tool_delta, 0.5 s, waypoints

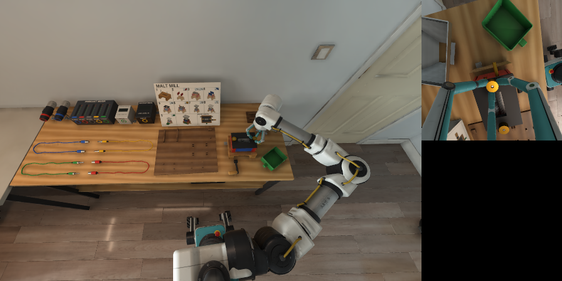R 256 827 454, 0 100 0, -68 0 -73, 19, tips 0 -15 199, 15 8 200, -13 7 199. Base. Camera 978, 0 88 47, 100 0 0

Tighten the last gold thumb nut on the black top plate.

R501501500500500648485t500517494i478488491m518491493 B500500500
